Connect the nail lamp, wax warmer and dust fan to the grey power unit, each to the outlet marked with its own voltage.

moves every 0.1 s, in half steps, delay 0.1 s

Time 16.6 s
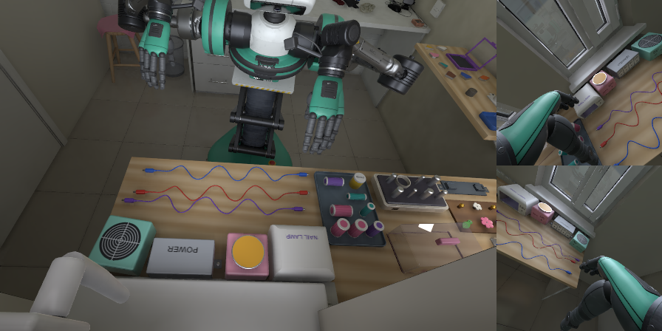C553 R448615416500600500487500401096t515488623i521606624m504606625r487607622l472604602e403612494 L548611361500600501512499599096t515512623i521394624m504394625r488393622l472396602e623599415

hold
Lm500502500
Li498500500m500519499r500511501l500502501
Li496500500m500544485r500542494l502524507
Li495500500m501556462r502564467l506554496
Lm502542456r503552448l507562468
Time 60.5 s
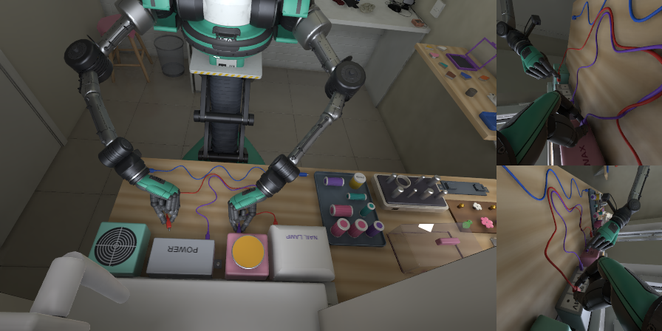C553 R459666322508576435599501514000t511538624i516557625m507545563r489543556l478542551e393614419 L510675322496576435600500493000t517464623i516443625m507455563r490457556l478459551e583607412

L504502492492500498500
Rt510532484 L504504490488502498500e502504502
L504504488490502500500e500506502
L504500486
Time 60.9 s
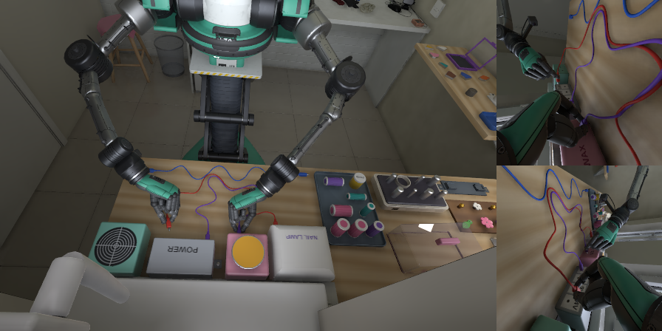C553 R459666322508576435599501514000t511538624i516557625m507545563r489543556l478542551e393614419 L510676321495573432600499492000t517464623i516443625m507455563r490457556l478459551e583608412

L503500484t501471487
L503500480
L505498478
Rt510533484i506470484 L505498478t502471486
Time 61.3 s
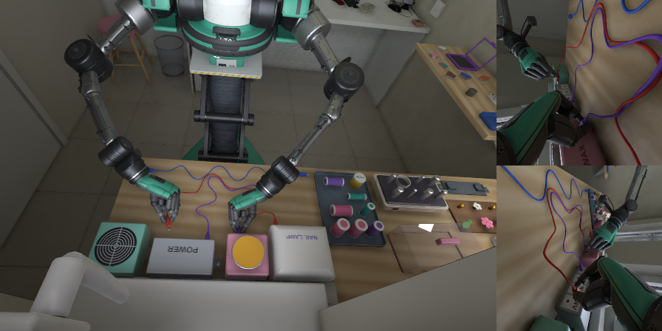C553 R459666322508576435599501514000t512537624i516557625m507545563r489543556l478542551e393614419 L510676321495573432600500492000t518464623i516444625m507455563r490457556l478459551e582609412

hold
hold
L504502492
L502500500
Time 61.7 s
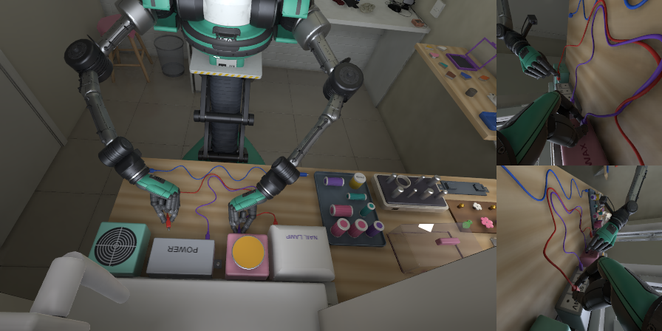C553 R459666322508576435599501514000t513537624i517557625m507545563r489543556l478542551e393614419 L510675320495572431600500492000t518464623i516443625m507455563r490457556l478459551e582609412

L500500506
L500500508
L500500508
hold
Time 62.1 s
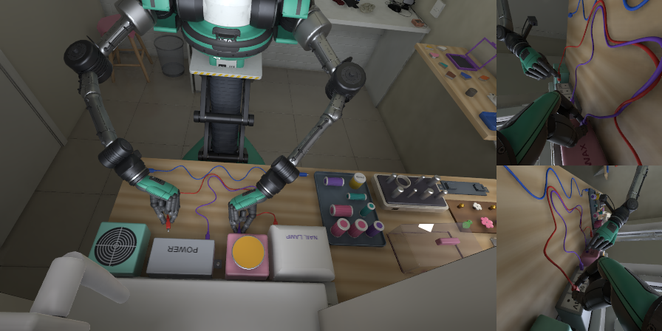C553 R459667322508576436599501514000t514537624i517557625m507545563r489543556l478542551e393614419 L510675320495572431600499492000t517464623i516443625m507455563r490457556l478459551e583608412

hold
Rt508530486i505473486 L498498496t503474488i505526487
Rt508527488i504475488 L498498488t502481493i504519492
Rt507525489i504477489 Lt500493498i501507498
